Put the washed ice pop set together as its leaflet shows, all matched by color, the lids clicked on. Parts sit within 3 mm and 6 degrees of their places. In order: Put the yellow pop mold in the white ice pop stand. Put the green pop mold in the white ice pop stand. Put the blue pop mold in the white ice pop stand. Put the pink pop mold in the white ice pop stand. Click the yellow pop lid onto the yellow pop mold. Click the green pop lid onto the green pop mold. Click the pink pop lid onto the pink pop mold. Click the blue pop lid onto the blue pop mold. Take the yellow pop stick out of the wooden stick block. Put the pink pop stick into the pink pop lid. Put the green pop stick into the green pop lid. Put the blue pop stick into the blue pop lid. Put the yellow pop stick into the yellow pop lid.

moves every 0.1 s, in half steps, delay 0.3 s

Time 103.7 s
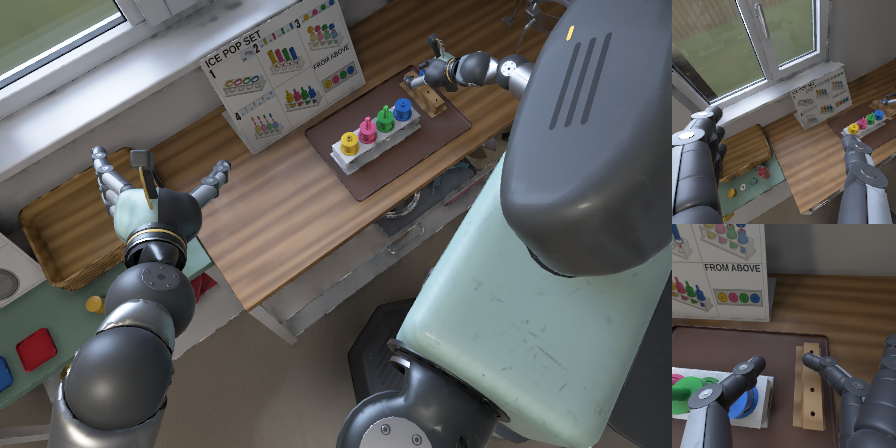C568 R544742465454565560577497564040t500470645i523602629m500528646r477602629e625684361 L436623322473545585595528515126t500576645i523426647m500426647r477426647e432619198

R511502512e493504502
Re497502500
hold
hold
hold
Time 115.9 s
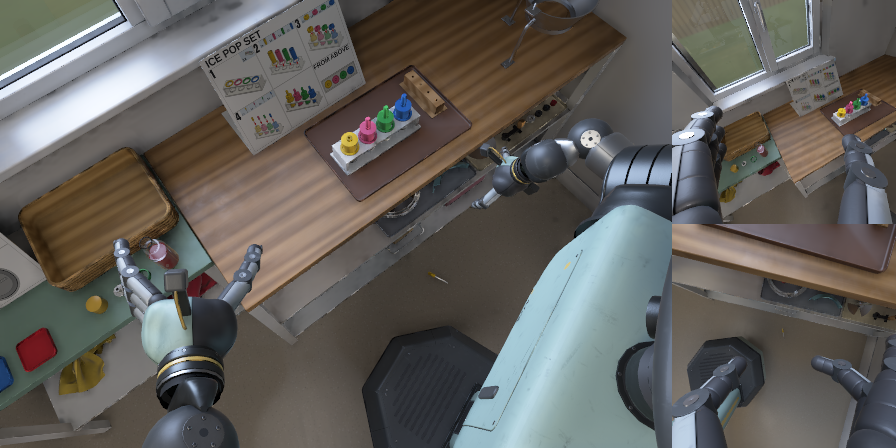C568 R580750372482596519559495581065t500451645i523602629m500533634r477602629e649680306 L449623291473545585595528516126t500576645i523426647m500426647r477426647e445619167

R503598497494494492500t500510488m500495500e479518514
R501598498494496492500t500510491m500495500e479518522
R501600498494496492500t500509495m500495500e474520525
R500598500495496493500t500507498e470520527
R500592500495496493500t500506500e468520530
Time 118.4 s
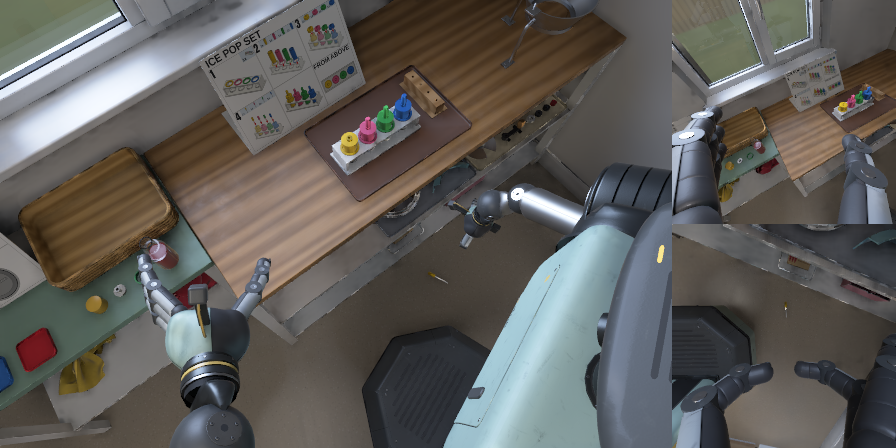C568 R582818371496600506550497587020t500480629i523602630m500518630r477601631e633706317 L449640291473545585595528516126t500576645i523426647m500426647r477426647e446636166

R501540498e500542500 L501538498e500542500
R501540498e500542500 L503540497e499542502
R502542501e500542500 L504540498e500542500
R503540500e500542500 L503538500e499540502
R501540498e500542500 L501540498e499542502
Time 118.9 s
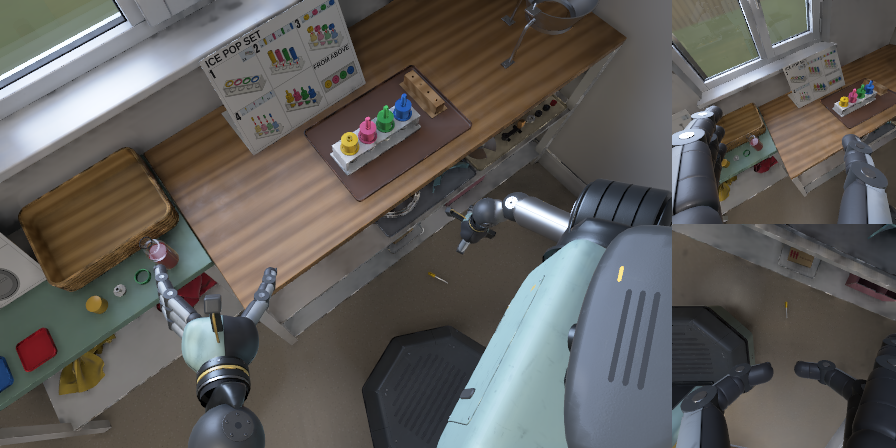C568 R582829371496600506550497587020t500480629i523602630m500518630r477601631e633718317 L449651291473545585595528516126t500576645i523426647m500426647r477426647e446647166

R500538500e500540500 L501540498e499542502
R500538500e500540500 L501538498e499540502
R501540498e500540500 L503538500e500540500
R501542498e500542500 L504542498e500542500
R500540500e500542500 L503540497e500542500
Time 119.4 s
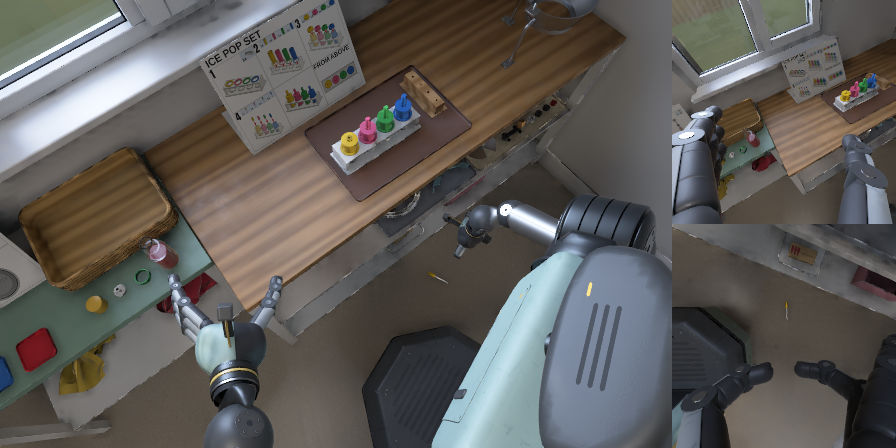C568 R582840371496600506550497587020t500480629i523602630m500518630r477601631e633729317 L449662291473545585595528516126t500576645i523426647m500426647r477426647e446658166

R500538500e500540500 L501536498e499542502
R501538498e500540500 L501536498e499540502
R501542498e500542500 L503542500e500542500
R503542500e500542500 L503542500e500542500
R502540501e500542500 L501540498e499542502
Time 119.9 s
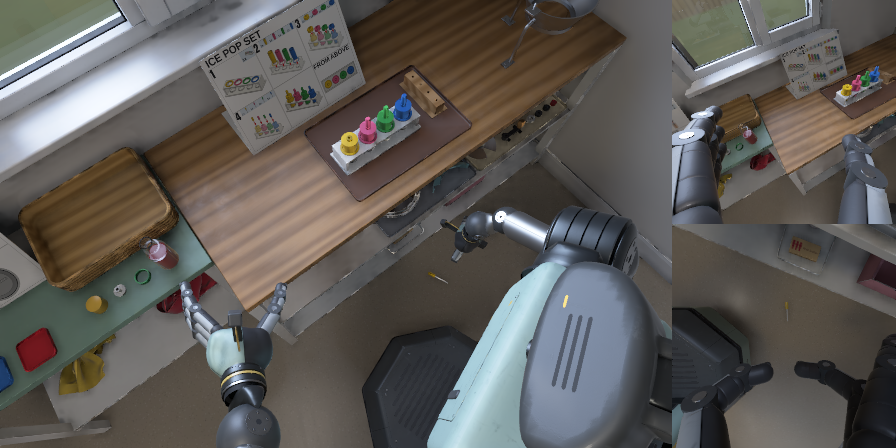C568 R582852371496600506550497587020t500480629i523602630m500518630r477601631e633740317 L449674291473545585595528516126t500576645i523426647m500426647r477426647e446669166

R500540500e500542500 L501540498e500542500
R500540500e500542500 L501540498e500542500
R501542498e500542500 L501540498e500542500
R501540498e500542500 L503538500e499542502
R501540498e500542500 L503540500e499542502
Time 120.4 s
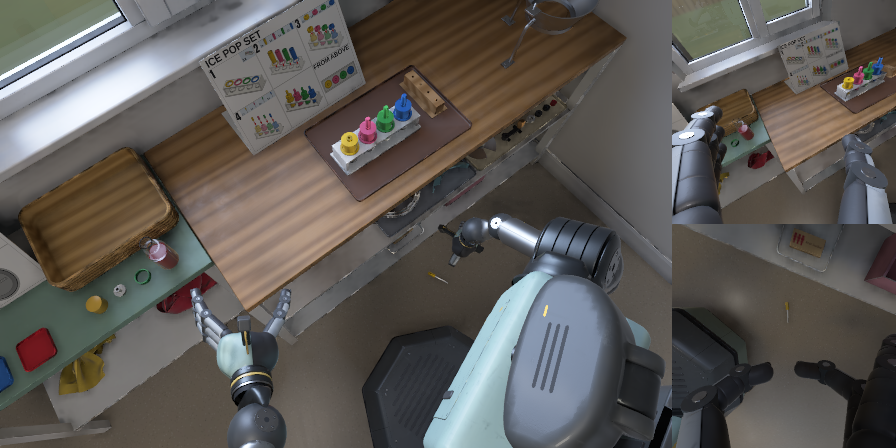C568 R582863371496600506550497587020t500480629i523602630m500518630r477601631e633751317 L449685291473545585595528516126t500576645i523426647m500426647r477426647e446681166

R500540500e500542500 L501542498e500542500
R500542500e500544500 L503542497e500544500
R500544500e499544502 L503544497e500546500
R500544500e500542500 L503542500e500544500
R500540500e500540500 L503538500e499540502
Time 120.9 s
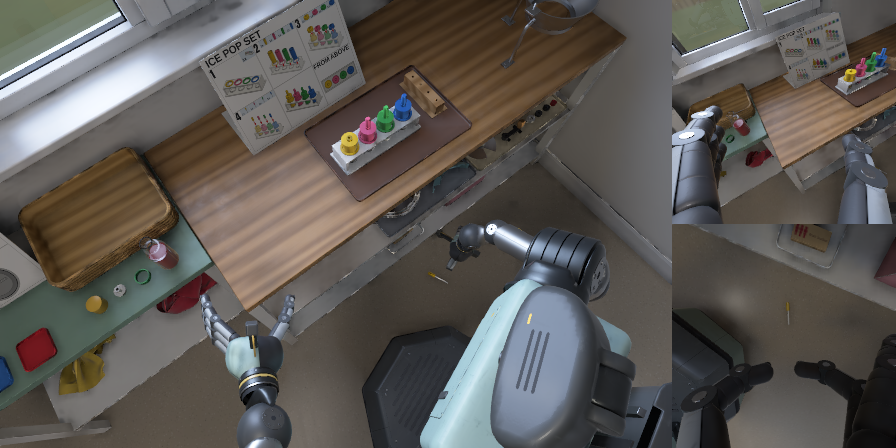C568 R582875371496600506550497587020t500480629i523602630m500518630r477601631e633763317 L449697291473545585595528516126t500576645i523426647m500426647r477426647e446692166

R500538500e500540500 L501538498e499540502
R501538498e501540498 L501540498e500542500
R501540498e500542500 L501540498e500542500
R501540498e500540500 L501538498e499540502
R502540501e500542500 L501540498e500540500
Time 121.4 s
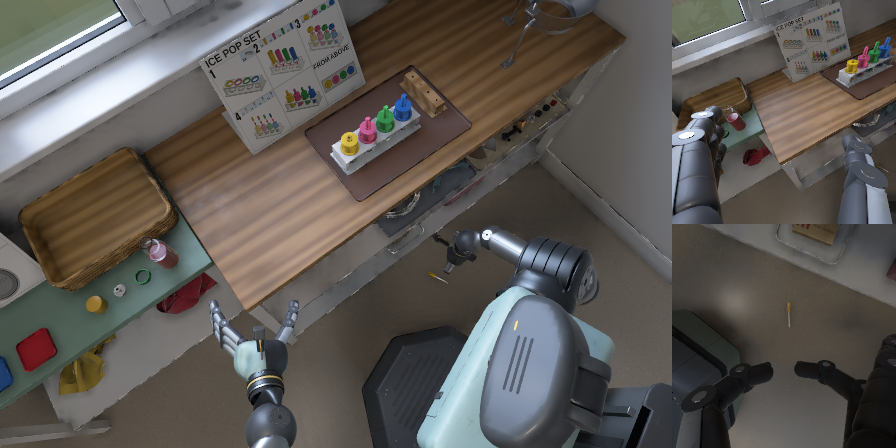C568 R582886371496600506550497587020t500480629i523602630m500518630r477601631e633774317 L449708291473545585595528516126t500576645i523426647m500426647r477426647e446704166

R502540501e500542500 L503538500e499542502
R500536500e501540498 L503534500e497540503
R501530498e504538498 L501530498e497536503
R501522498e504532498 L501522498e497528503
R500516500e501522498 L501516498e499520502
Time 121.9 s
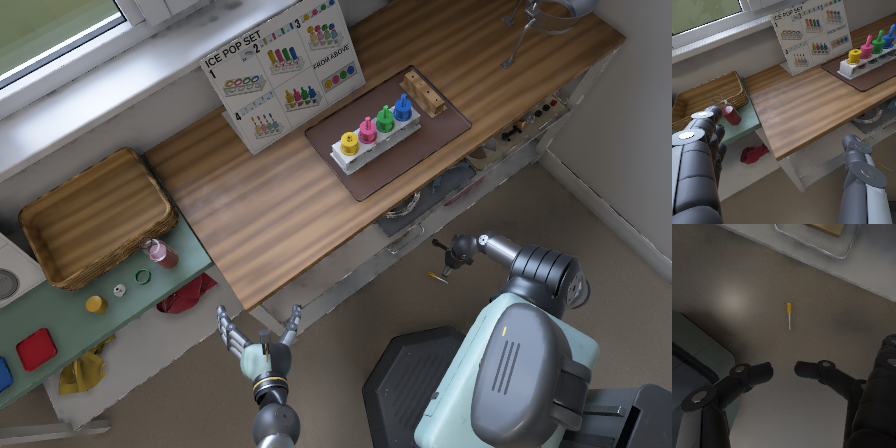C568 R582897371496600506550497587020t500480629i523602630m500518630r477601631e633786317 L449719291473545585595528516126t500576645i523426647m500426647r477426647e445715167

R500510500e499512502 L501510498e499512502
R500506500
hold
hold
hold
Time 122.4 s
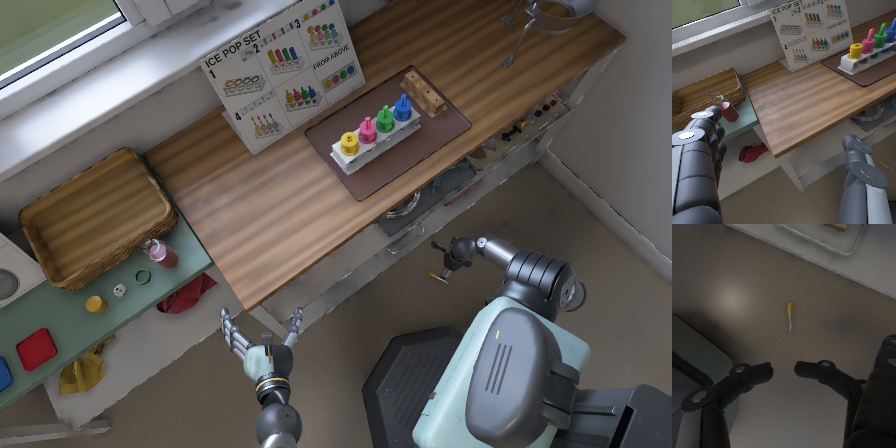C568 R582901371496600506550497587020t500480629i523602630m500518630r477601631e634791316 L449723291473545585595528516126t500576645i523426647m500426647r477426647e445719167

R500502500 L503502500
R500510500e500510500 L503510500e499510502
R500522500e501524498 L501522498e500524500
R501534498e501536498 L501534498e500536500
R501542498e500542500 L500542500e500542500
R500550500e496544502 L503550500e501548498
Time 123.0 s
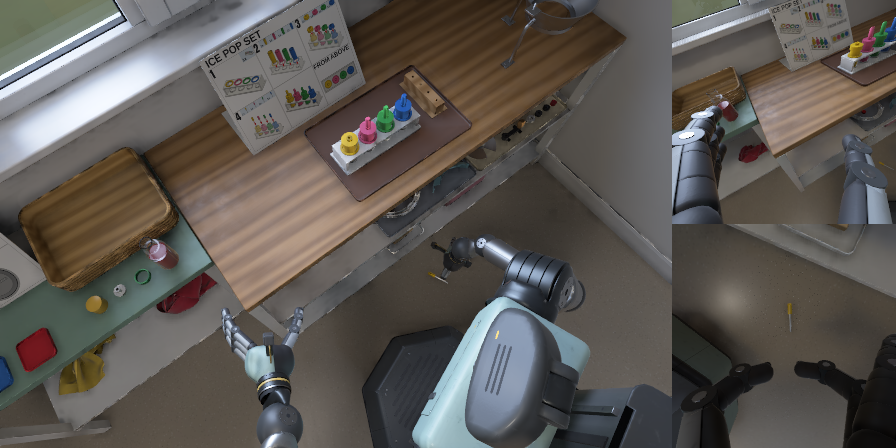C568 R582904371496600506550497587020t500480629i523602630m500518630r477601631e633793317 L449726291473545585595528516126t500576645i523426647m500426647r477426647e445722167

R500550500e496544502 L501548498e503546497
R500546500e497542500 L501546498e503544497
R500540500e500540500 L501540498e500542500
R500538500e500540500 L501538498e500540500
R501540498e500540500 L503538500e500540500
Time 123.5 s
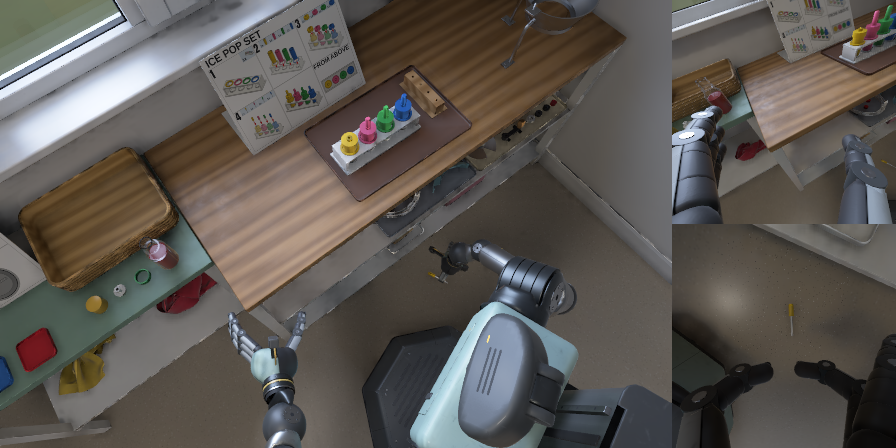C568 R582917371496600506550497587020t500480629i523602630m500518630r477601631e633805317 L449739291473545585595528516126t500576645i523426647m500426647r477426647e446734166

R501540498e501540498 L503538500e499540502
R500538500e500540500 L501538498e499542502
R500540500e500540500 L501540498e500542500
R500540500e500540500 L501540498e500540500
R500538500e500540500 L501538498e500540500
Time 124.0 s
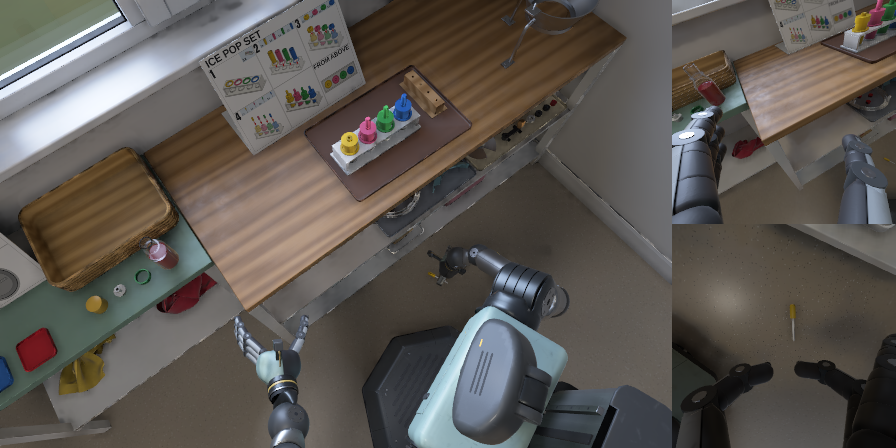C568 R582928371496600506550497587020t500480629i523602630m500518630r477601631e633816317 L449750291473545585595528516126t500576645i523426647m500426647r477426647e446745166

R502538501e500540500 L501538498e500540500
R502538501e500540500 L503538500e499540502
R500538500e500540500 L503538500e499540502
R500538500e501540498 L501538498e500540500
R501534498e504540498 L501532498e499538502
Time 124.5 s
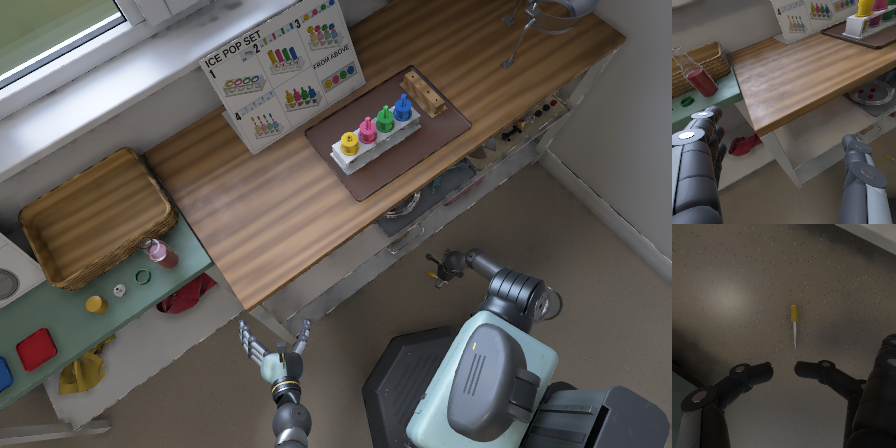C568 R582939371496600506550497587020t500480629i523602630m500518630r477601631e633827317 L449761291473545585595528516126t500576645i523426647m500426647r477426647e446756166

R500522500e505534497 L500522500e498530506
R500510500e504518498 Le496516505
L501502498
hold
hold
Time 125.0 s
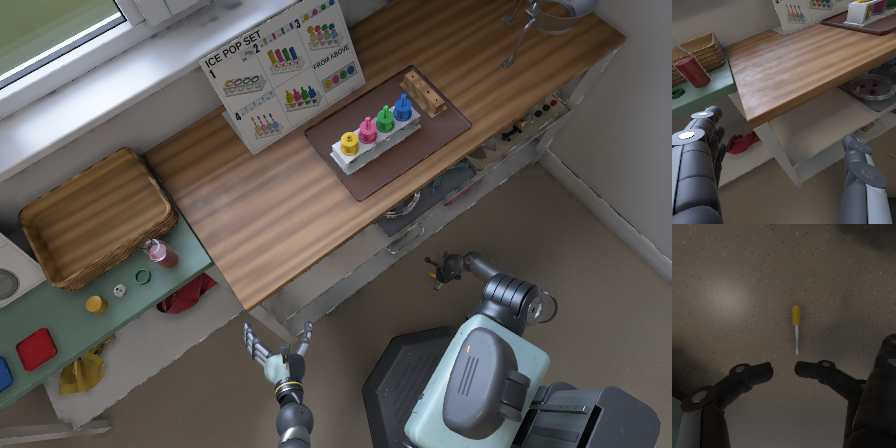C568 R582946371496600506550497587020t500480629i523602630m500518630r477601631e634836316 L449768291473545585595528516126t500576645i523426647m500426647r477426647e445765167

hold
R501518508500502500500
R502538517
R504552524
R504558527500502497500
R504562524
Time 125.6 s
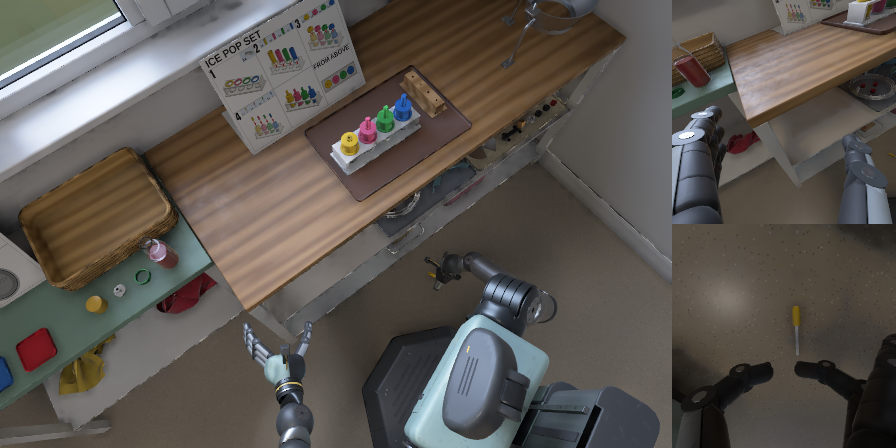C568 R582949372496600506550497586020t500480629i523602630m500518630r477601631e631837318 L449768291473545585595528516126t500576645i523426647m500426647r477426647e445764167

R503560518
R503554513
R501548506
R499540502
R500530500
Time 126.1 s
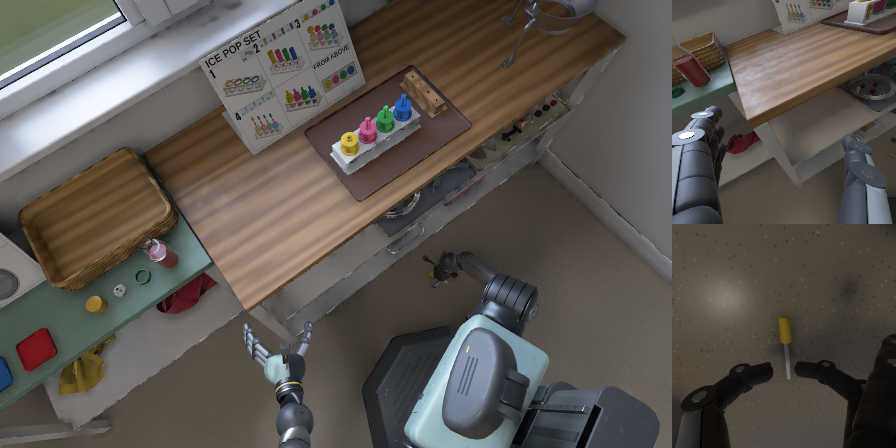C568 R583965378497600506551497586020t500480629i523602630m500518630r477601631e618841327 L449768291473545585595528516126t500576645i523426647m500426647r477426647e445764167

R500522500
R500516500
R498508499
hold
hold
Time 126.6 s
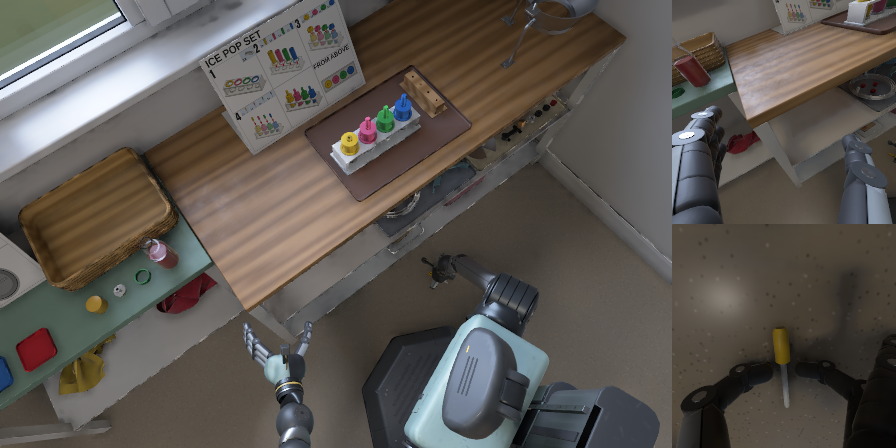C568 R583974379497600506551496586020t500480629i523602630m500518630r477601631e609843331 L449768291473545585595528516126t500576645i523426647m500426647r477426647e445764167

Rt500502501i500501499m500497500
Rt500504501m500495500
hold
Rm500495500
Rt500503500m500495500
Rm500495500
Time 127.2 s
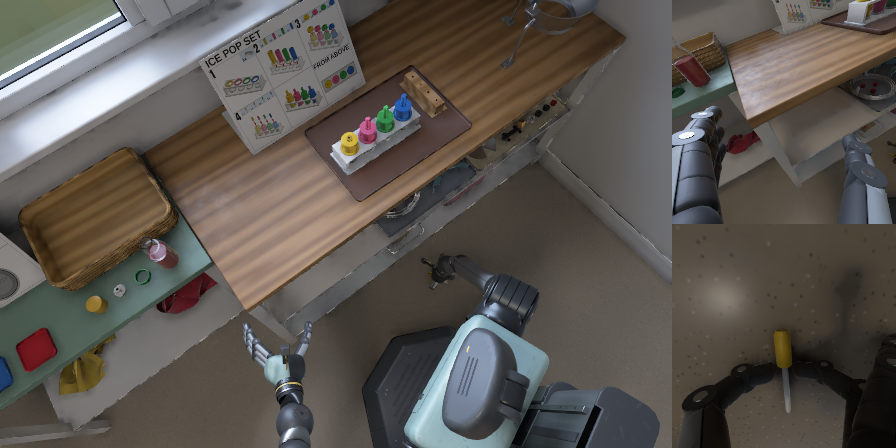C568 R583974378497600506551497586014t500483628i523601630m500515630r477601631e609843330 L449768291473545585595528516126t500576645i523426647m500426647r477426647e445764167

Rt500503500m500495500
Rt500504501m500495500
Rm500495500
Rt500504501m500496500
Rt500500499m500499499r500501499
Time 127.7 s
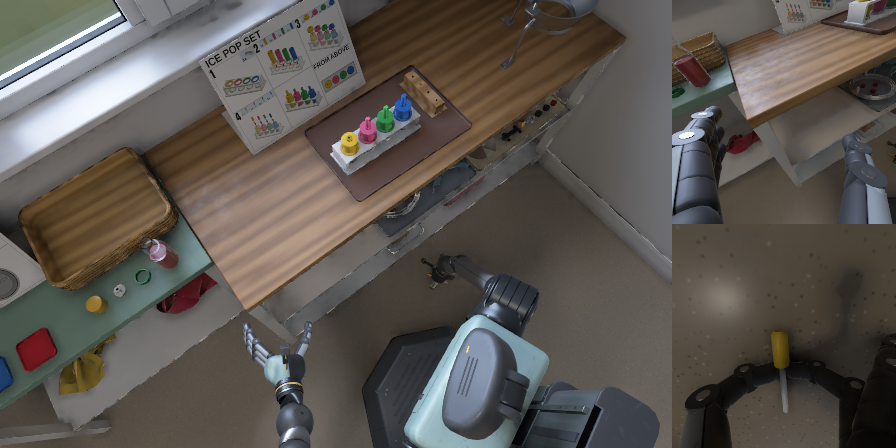C568 R583974379497600506551497586006t500485628i523601631m500508630r477601631e609843330 L449768291473545585595528516126t500576645i523426647m500426647r477426647e445764167

Rt500502499i500499501m500496497r500499501
R502500501i500495504r500496504
R503490500t500503499i500493505m500495497r500494505
R503480500i500493505r500493505
R501474498i500494505m500495498r500494504
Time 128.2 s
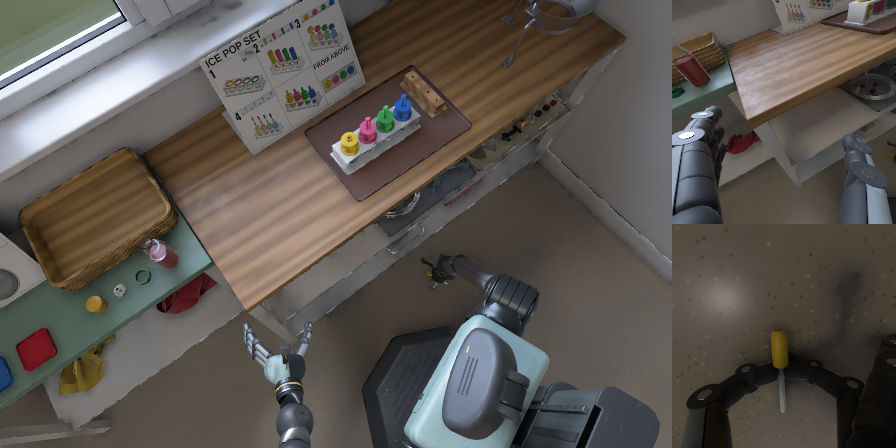C568 R583974379497600506551496586003t500486628i523600632m500506630r477600632e609843330 L449768291473545585595528516126t500576645i523426647m500426647r477426647e445764167

R503466497i500493504r500495503
R506452492t500503499i500493504r500494504e548486482
R508444491500502500500i500496503r500493504e555482480
R508442491i500494503r500493504
R508442491
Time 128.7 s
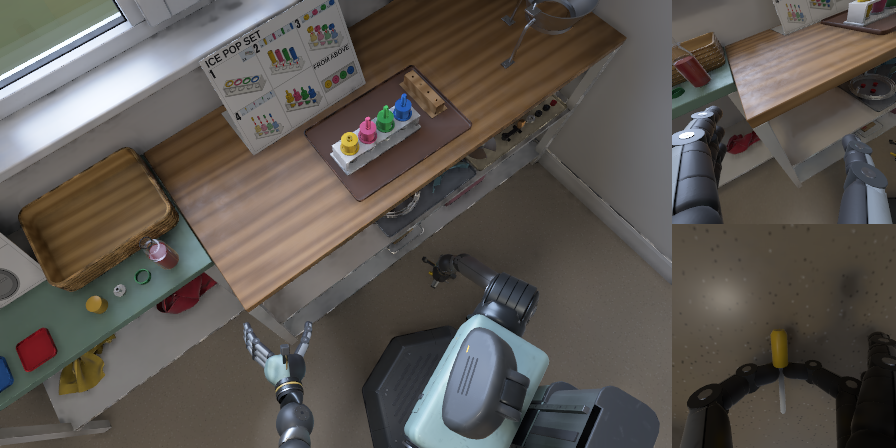C568 R584966378497600506551496586002t500486628i523588640m500506630r477591638e619841326 L449768291473545585595528516126t500576645i523426647m500426647r477426647e445764167

R508442491i500499500r500496502
R506448492i500498501
R505458494
R504474495
R501490498
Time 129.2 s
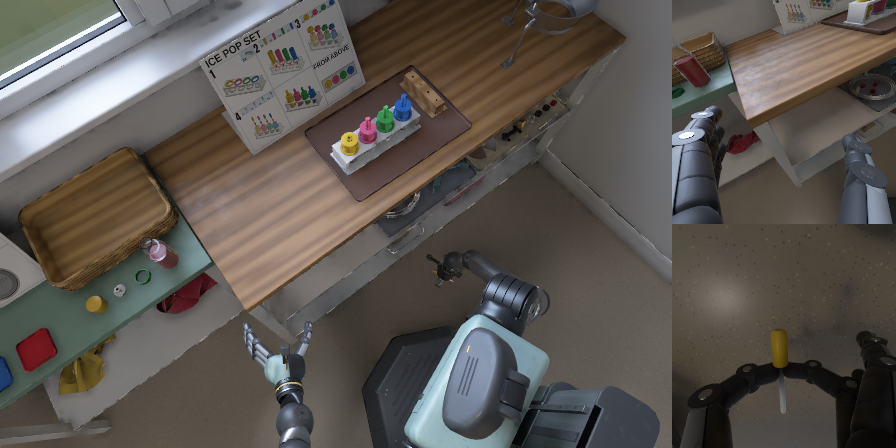C568 R586951375497600506552496585002t500487628i523584642m500506630r477583643e631836320 L449768291473545585595528516126t500576645i523426647m500426647r477426647e445764167

R500498500
hold
hold
R500498500
R500492500 L503492500
R500486500e500486503 L503486500e499488502
